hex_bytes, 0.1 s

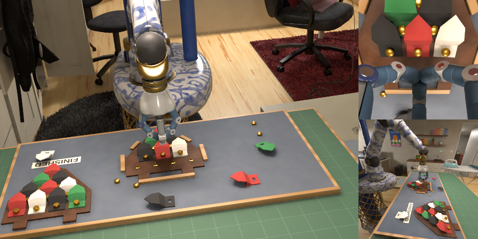R -95 631 1030, 0 100 0, 92 0 -38, 1, tips 0 -6 132, 8 6 132, -7 6 132. Base. Camera 707, -4 49 87, 100 8 0

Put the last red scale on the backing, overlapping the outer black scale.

80080080080080080083F8006C48529188A285C70F88D855800800800
